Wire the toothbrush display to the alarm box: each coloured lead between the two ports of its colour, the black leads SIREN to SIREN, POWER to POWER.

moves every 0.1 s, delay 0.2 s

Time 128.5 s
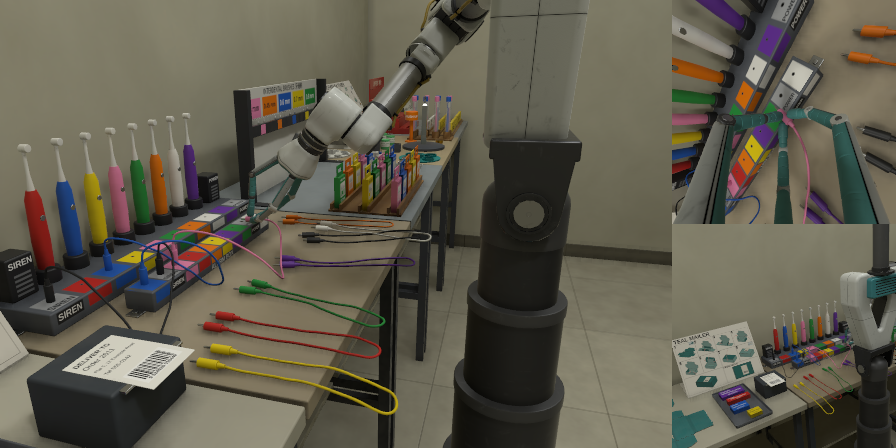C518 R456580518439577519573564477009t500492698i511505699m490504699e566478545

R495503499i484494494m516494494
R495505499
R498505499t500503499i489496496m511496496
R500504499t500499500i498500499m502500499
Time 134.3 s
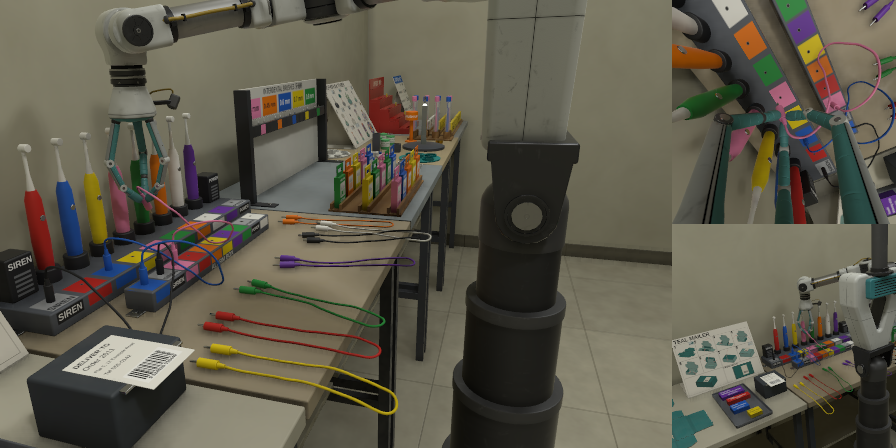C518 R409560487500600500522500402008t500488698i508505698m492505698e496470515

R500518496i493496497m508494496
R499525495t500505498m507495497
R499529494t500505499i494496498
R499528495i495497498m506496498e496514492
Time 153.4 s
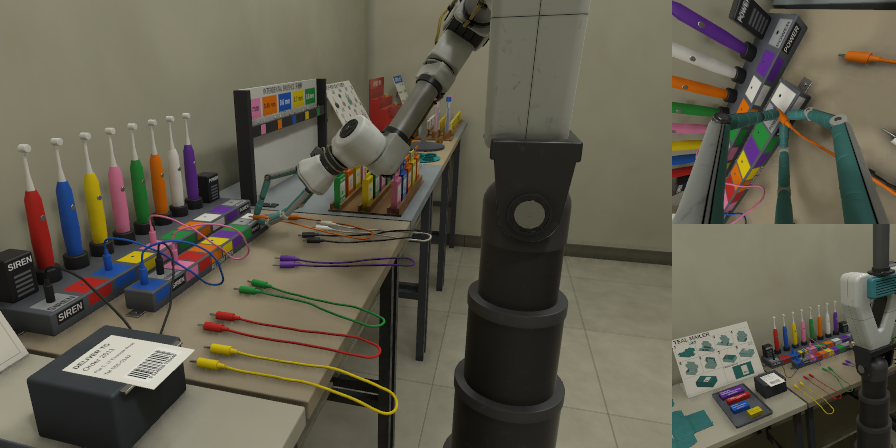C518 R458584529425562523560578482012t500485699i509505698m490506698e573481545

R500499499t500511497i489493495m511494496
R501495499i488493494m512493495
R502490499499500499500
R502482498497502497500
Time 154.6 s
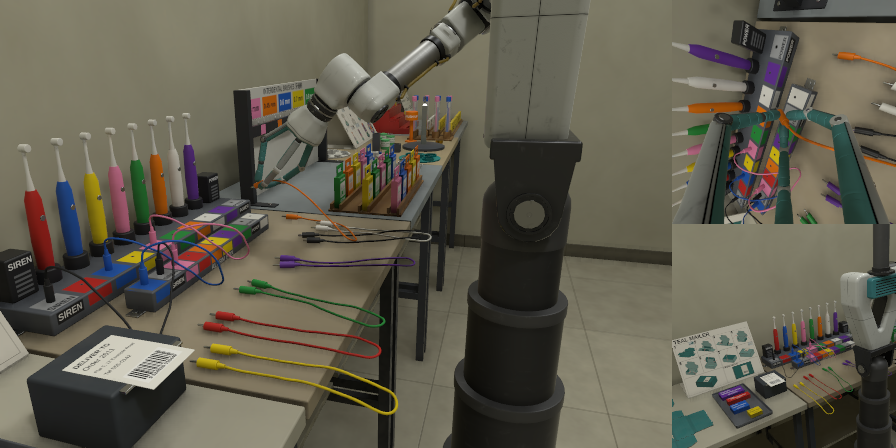C518 R459561528441579519564560452010t500487698i509505698m491505698e581472545

R468492490490517487500e443496503
R463498489490517487500
R462500490491518487500
R462500490491518487500
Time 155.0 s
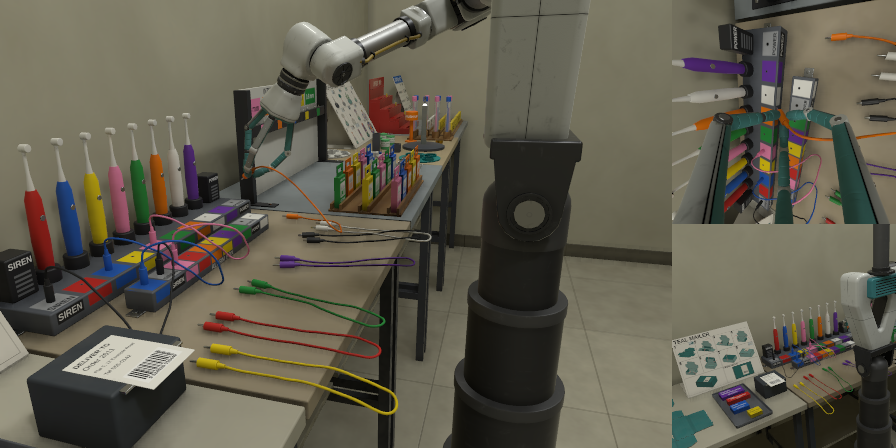C518 R450557525457589517560542432010t500487698i509505698m491505698e563471546

R462500490491518487500
R462500491491518488500
R462500491491518488500
R462500491491517488500
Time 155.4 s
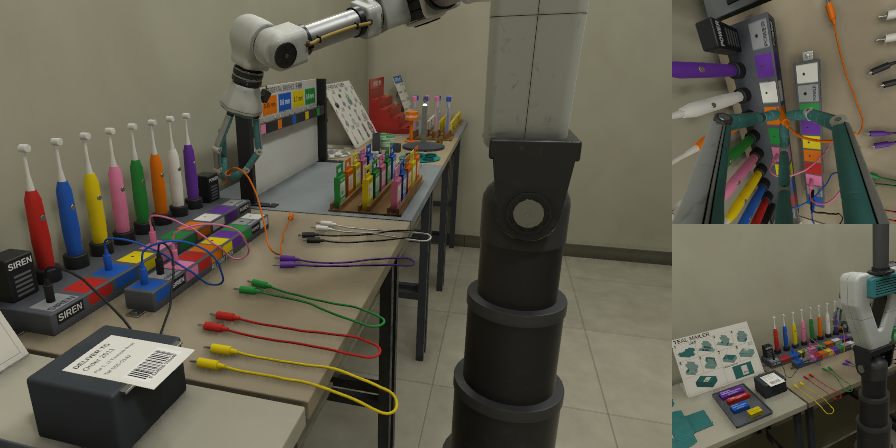C518 R437559522477596513547523415010t500487698i509505698m491505698e540469543

R462500491491517488500
R464501491491516489500
R467501492492515490500e451501471
R475500493494512492500i489494496m513493495
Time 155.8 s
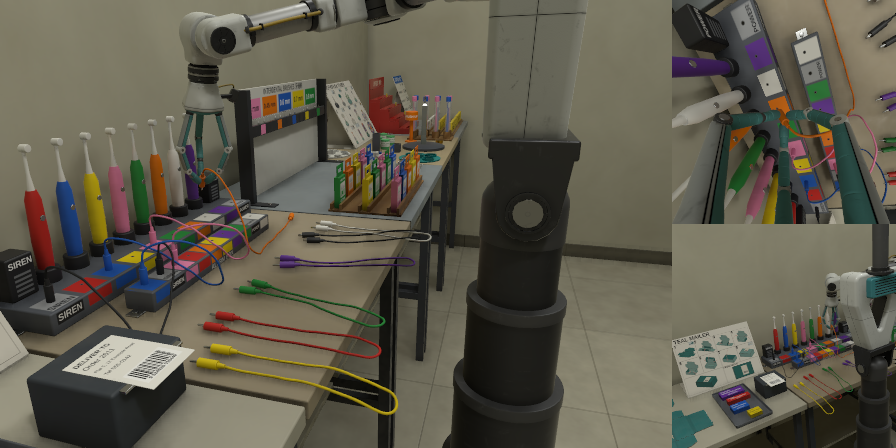C518 R424560519494600505531507405010t500487698i509505698m491505698e520469534

R483499495496508495500
R492499497
hold
hold
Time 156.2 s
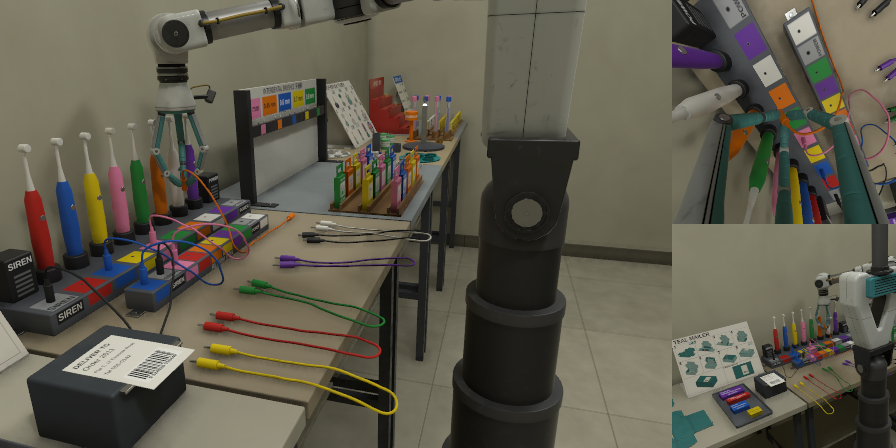C518 R419560517500600500523500403010t500487698i509505698m491506698e509469527

hold
R501503498
R502509498
R503519498
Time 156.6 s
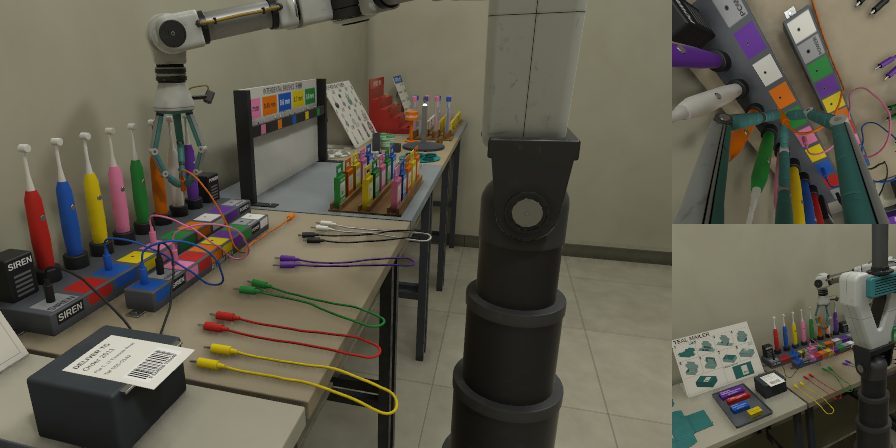C518 R419561517500600500523500403010t500487698i509505698m491506698e509470527

R503528498500501500500
R503532497
R503531497
R503525498
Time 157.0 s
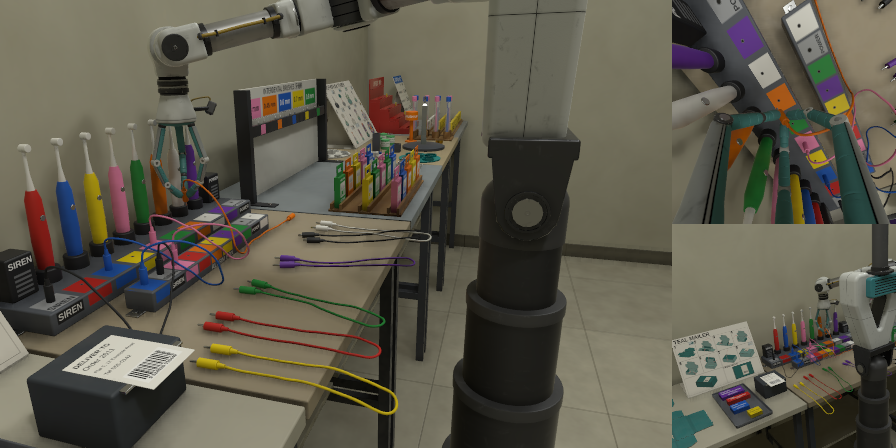C518 R419571517500600500522500402010t500487698i509505698m491506698e509474526

R502519499e498508497
R502513499
R500508499
R500504501
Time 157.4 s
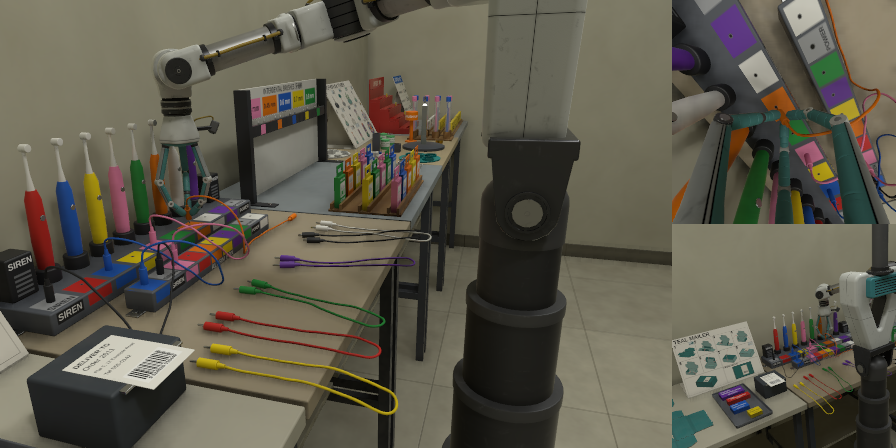C518 R420577517500600500522500402010t500487698i509505698m491506698e508477525

R499501504
R499499506
R499499508
R499500509
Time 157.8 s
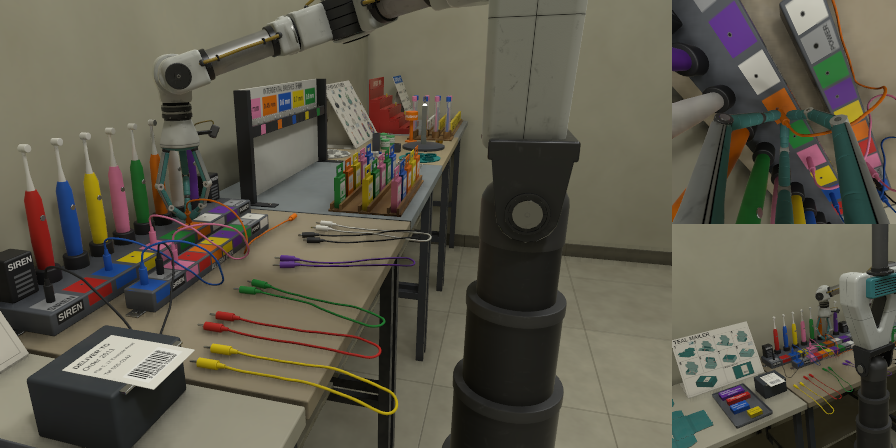C518 R419578518500600500522500402009t500488698i509506698m492506698e508478525

R499501508
hold
R500502500t500510497i487492495
R501503498
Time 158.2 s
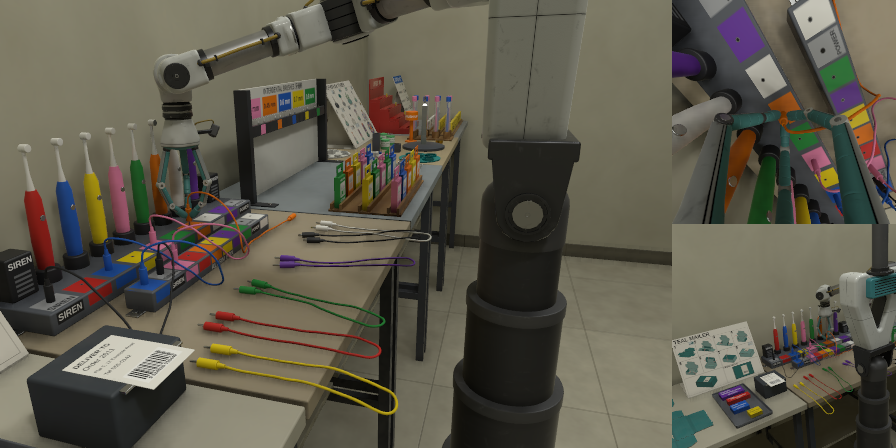C518 R419579521500600500522500402008t500488698i508506698m493506697e507478525

R502504498
R502505499
R502506499
hold
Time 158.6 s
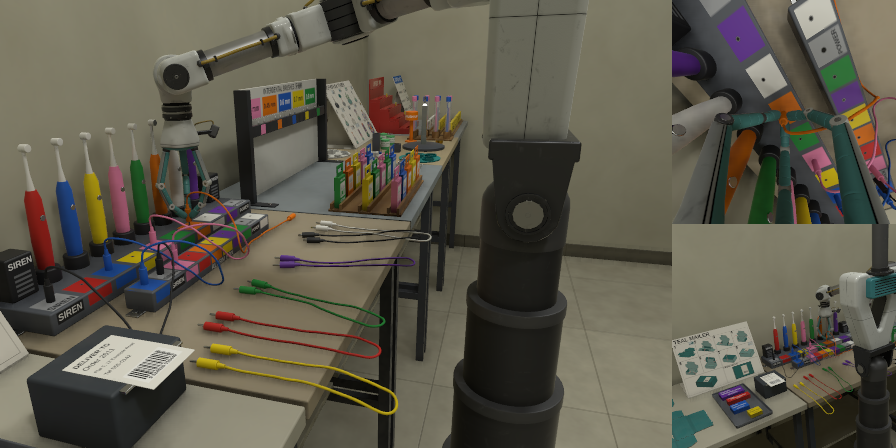C518 R419579521500600500522500402008t500488698i508506698m493506697e507479525

R502505499
hold
hold
R502500499t500509497i489493496m509493497
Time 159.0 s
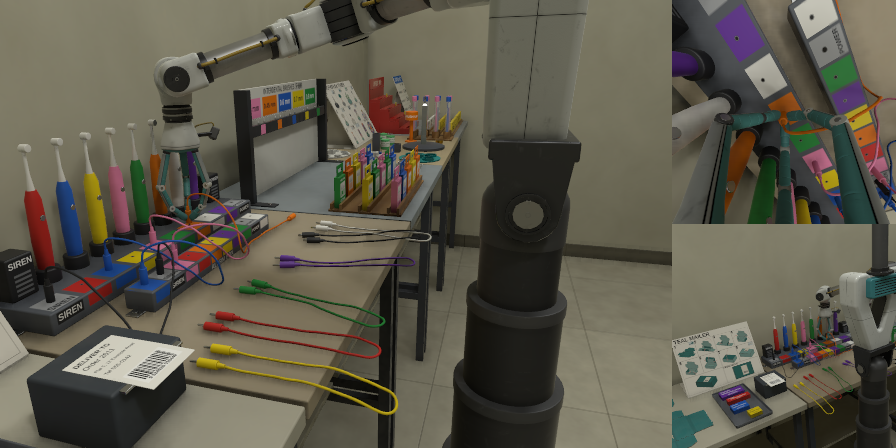C518 R419580520500600500522500402008t500488698i508506698m493506697e507479524

R502499499t500503499i496496499m502497499
R501499500t500498501i503501501m495501502
Rt500496501i506502501m493502502
R500499500t500496501i506503501m493502502
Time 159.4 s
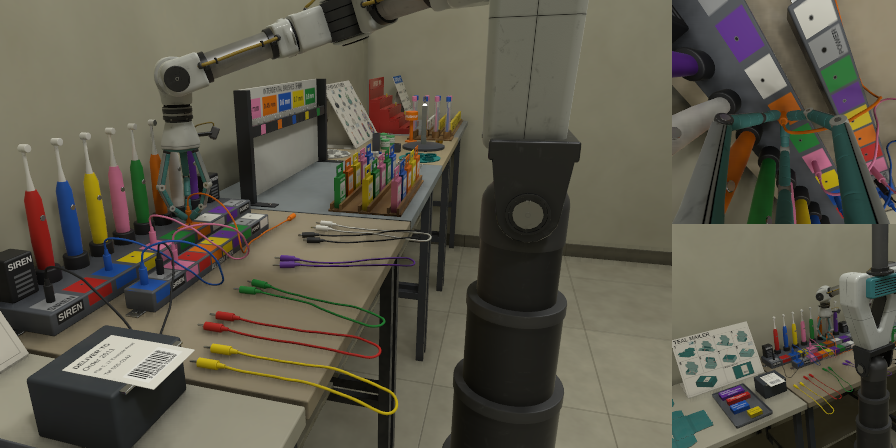C518 R419580521500600500522500402010t500487699i509506698m492506698e507479525

R500497499i504502501m497502501
R501491498t500499500i501500500m499501500
R501486498
R501484499
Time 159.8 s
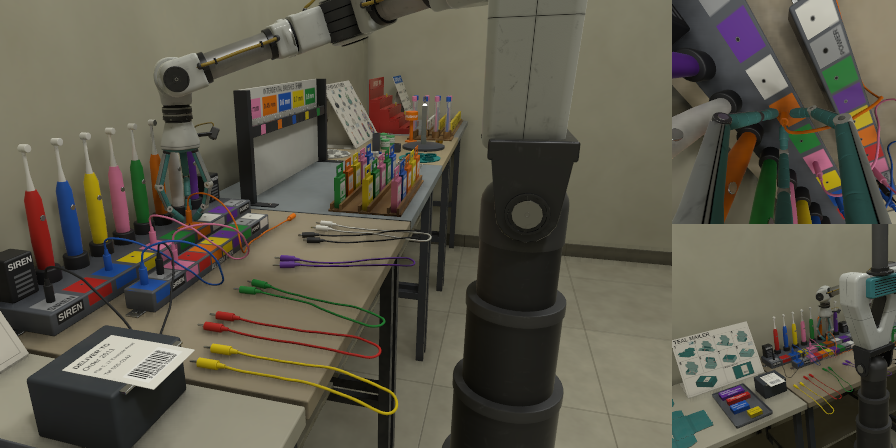C518 R419579521500600500522500402021t500483700i515508699m486508700e507479525

R501486499
R501490499
hold
hold
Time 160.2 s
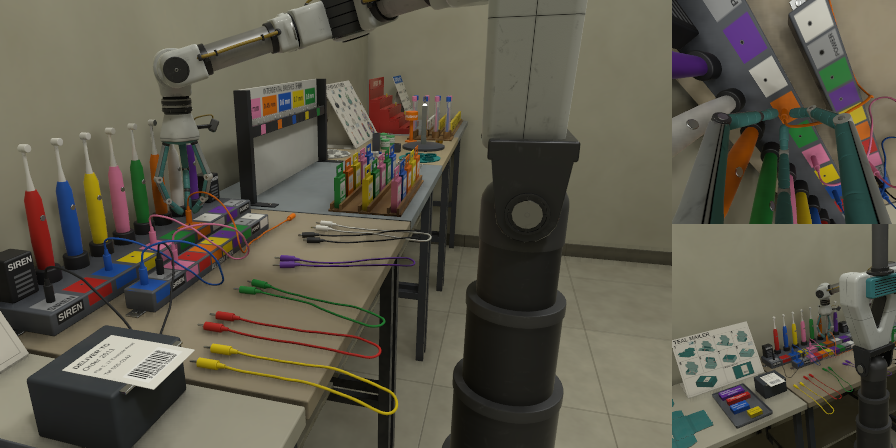C518 R419575521500600500522500402021t500483699i514508699m486508700e508477526

Rt500503500i498499500m502499500
Rt500505500i496498500m504497500
Rt500505500m504497500
Rt500505500i496498500m504498500
Rt500505500i496498500m505498500
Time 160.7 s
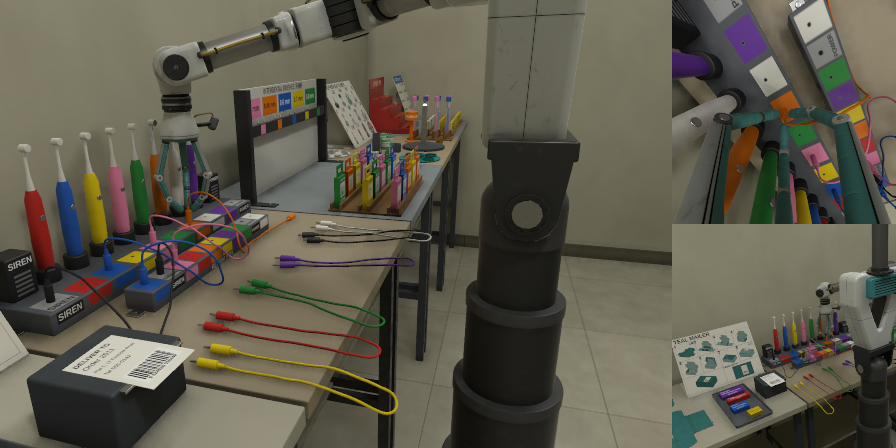C518 R419575521500600500522500402012t500488699i511506699m489506700e508477526

Rt500505500i496498500m504498500
Rt500505500i496498500m504497500
Rt500502499i498499499m502499499
Rt500507498i492495497m508495497
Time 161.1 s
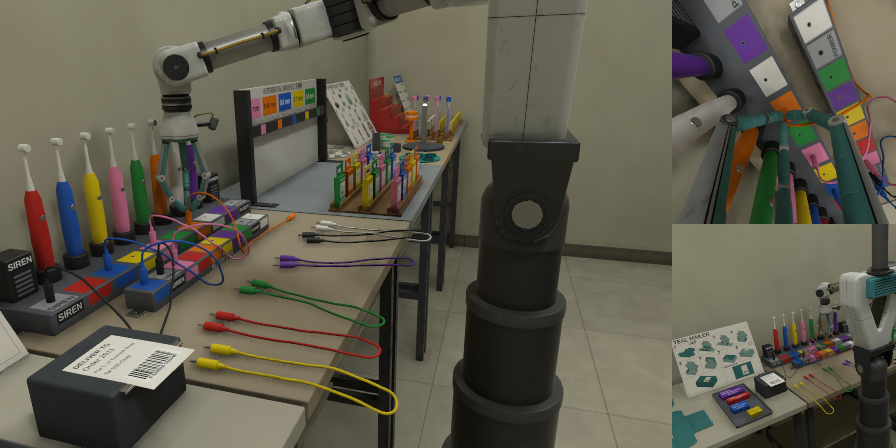C518 R419575521500600500522500402004t500493700i508505700m493504700e508477526

Rt500511496i487492495m514492494
Rt500513495i485491494m516491493
hold
hold
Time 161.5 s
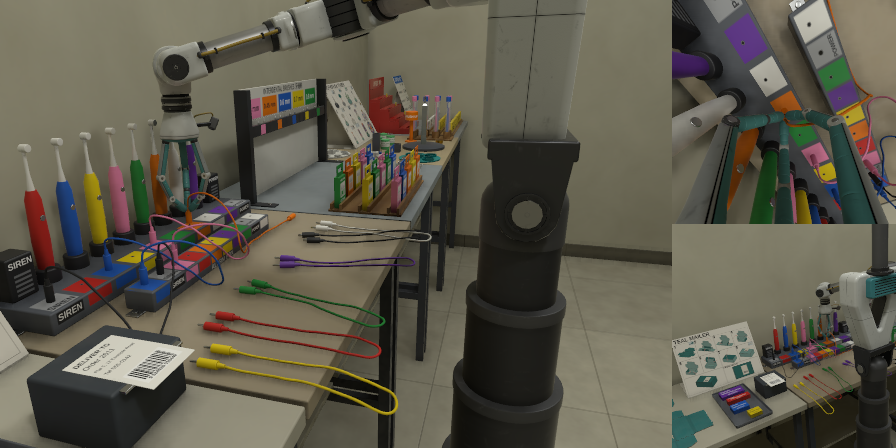C518 R419575521500600500522500402002t500494700i507505699m494504700e508477526

R501502499
R501506498
R502510498
R503514498
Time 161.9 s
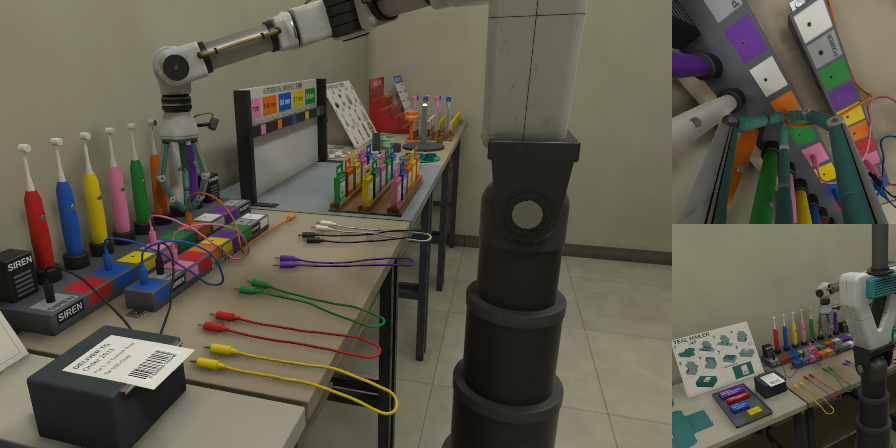C518 R419575521500600500522500402001t500495699i507505699m494504699e508477525

R503516499
R503517500
R503518500
R503518500e497505497
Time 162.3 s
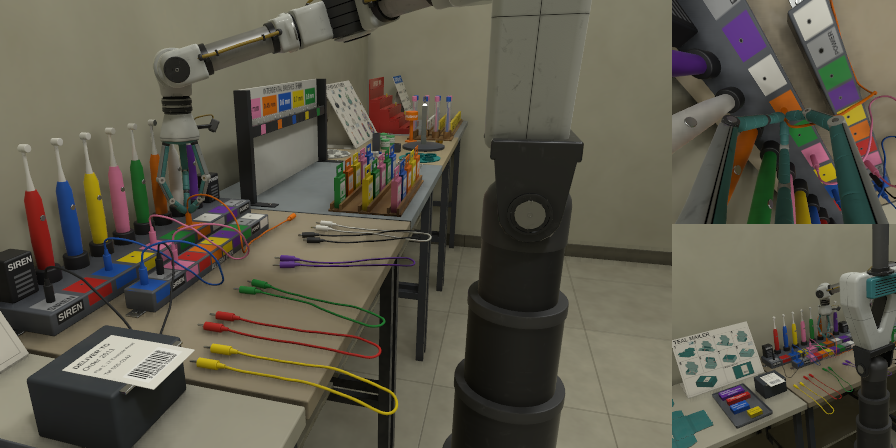C518 R419576520499600500522500402001t500495699i507505699m494504699e508478525

R503518500
hold
R503510499
R503507499
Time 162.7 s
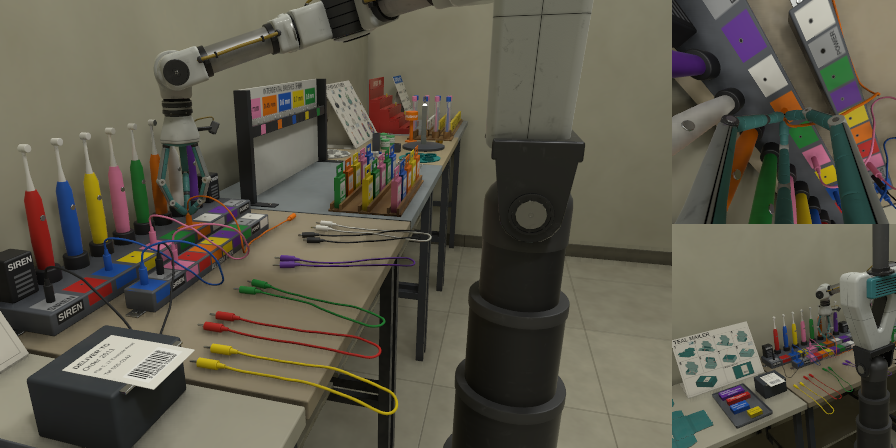C518 R419577521499600500522500402002t500494699i508504698m494504698e507478525

R503505499
R503504499
hold
hold
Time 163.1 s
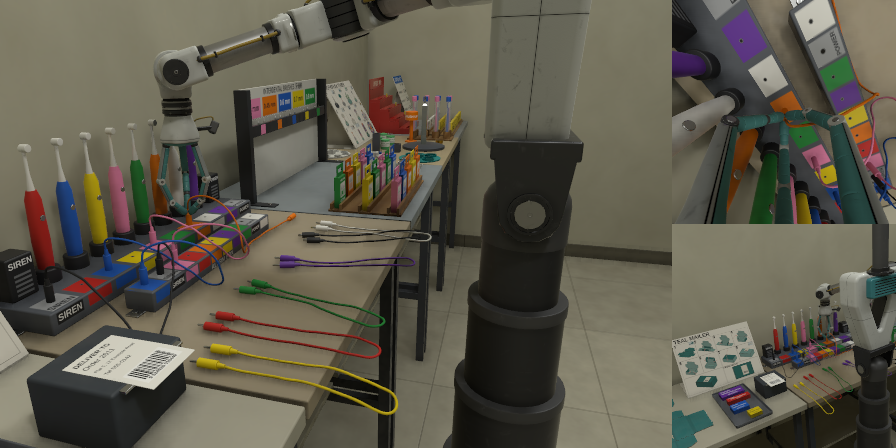C518 R419577521499600500522500402002t500494699i507504699m494504699e507477525

R502501498t500511496m514491494
R502499498t500506497i491495496m509494496
Rt500496499i500500499m499500499
R502499499t500490501i507504501m492505501
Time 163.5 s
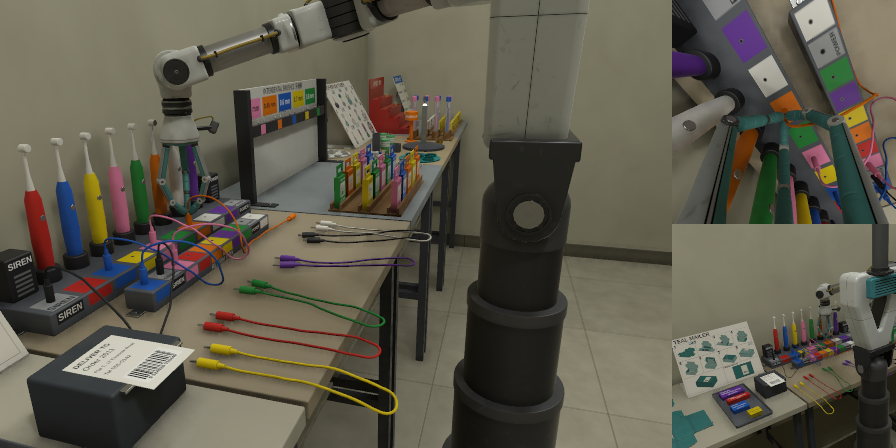C518 R419577521500600500522500402002t500494699i507504699m494504699e508477525

R502498499t500490501i508505501m491506501
hold
Ri502501500m497501500
R501497498
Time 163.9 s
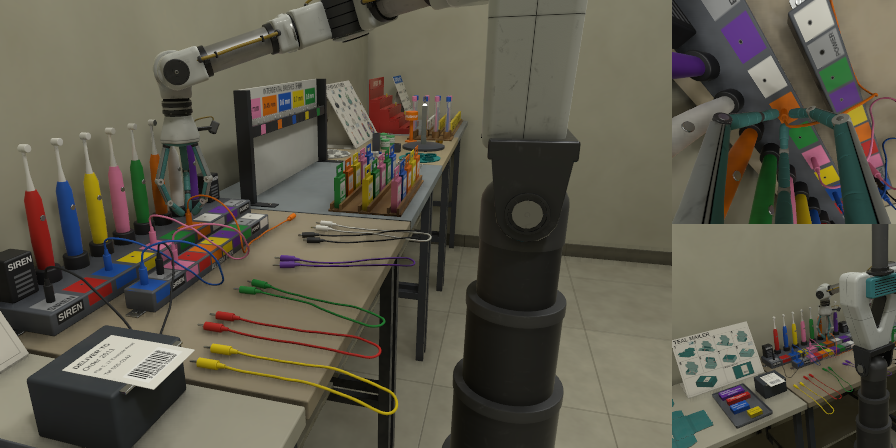C518 R419577521500600500522500402022t500483699i515509700m485509700e508477525

R501492498
R501485499501500500500m501500500
R501471499502501499500
R501458499502502499500
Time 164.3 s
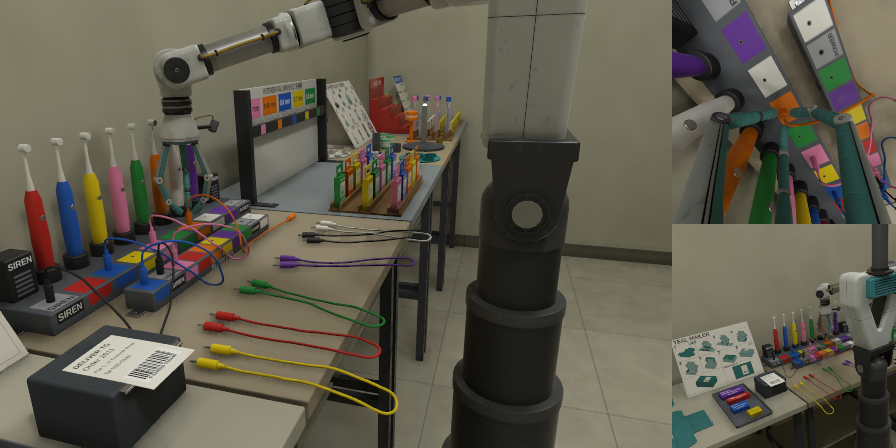C518 R419575521500600500522500402023t500482699i515509699m485509699e508476526

R504446499504504499500e503475505
R510443501506505499500e508472508
R523451507510508498500e516475512
R536466513513511498500e523482516
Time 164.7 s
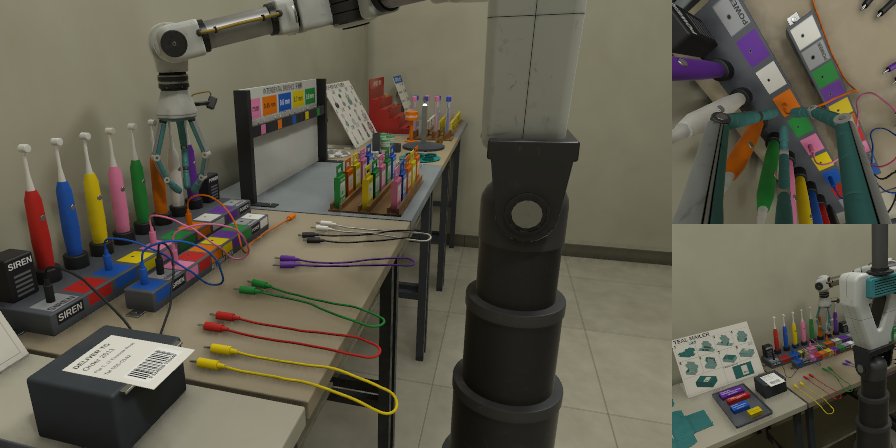C518 R421556522501600506517506402022t500482699i515509699m485509699e510468528

R547484518516513498500e527490518
R552496520517513498500e530495518
R553503521517513498500e529498516
R553505521517514498500e527502514
